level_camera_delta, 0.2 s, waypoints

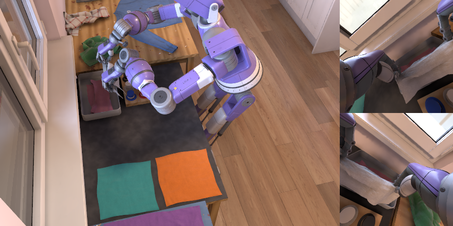R -337 1243 1344, 0 100 0, -98 0 -22, 0, tips 9 46 121, 21 53 126, 4 67 124, -13 55 122. L -297 1242 1166, -1 100 0, 98 1 22, 0, tips 17 -53 119, 23 -57 126, 4 -51 124, -13 -49 121. Base. Camera 1392, 0 78 63, 100 1 0

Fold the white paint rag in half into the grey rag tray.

R520520500500500496500t511535478i497472485m500491496r500501500 L520520500500500498500t503476484i497525487m501509494r500499500 B500500499
